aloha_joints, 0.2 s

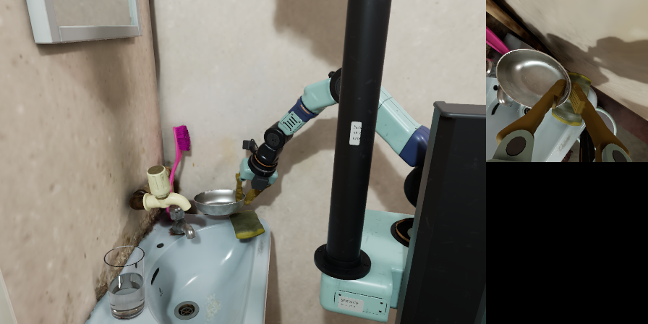R joints -69 38 98 -11 14 52, 227 400 928, 22 45 -87, 48 -82 -30, 5. Torso joints 734. Camera -567 143 1351, 89 29 -36, 30 -95 -1
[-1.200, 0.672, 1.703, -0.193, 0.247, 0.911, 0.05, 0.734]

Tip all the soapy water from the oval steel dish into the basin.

[-1.285, 0.532, 1.923, -0.437, 0.227, 1.301, 0.00, 0.734]
